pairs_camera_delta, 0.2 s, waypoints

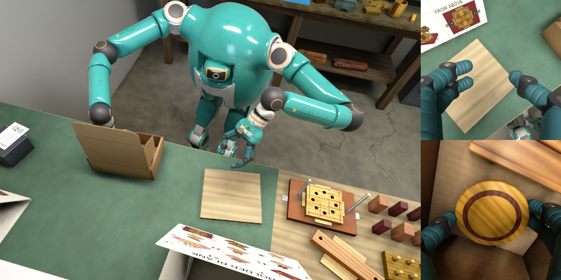R -388 53 1108, -7 60 80, 26 78 -56, 85, tips 0 -51 146, 12 51 146, -12 52 146. L 63 57 889, -50 75 44, -66 -66 37, 44, tips 0 31 146, 12 -30 147, -12 -30 147. Base. Camera 962, 7 -60 -80

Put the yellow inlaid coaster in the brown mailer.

R: position x=+0 y=+0 z=+1 rotation rx=+0.2 ry=+0.0 rz=+0.1 grip=+3 thumb thumb_x=+0 thumb_y=-2 thumb_z=+0 index index_x=+0 index_y=+2 index_z=+0 middle middle_x=+0 middle_y=+2 middle_z=+0 | L: position x=-30 y=-6 z=+2 rotation rx=+0.0 ry=-7.1 rz=+4.0 grip=+41 thumb thumb_x=+0 thumb_y=+23 thumb_z=+0 index index_x=+0 index_y=-23 index_z=+0 middle middle_x=+0 middle_y=-23 middle_z=+0
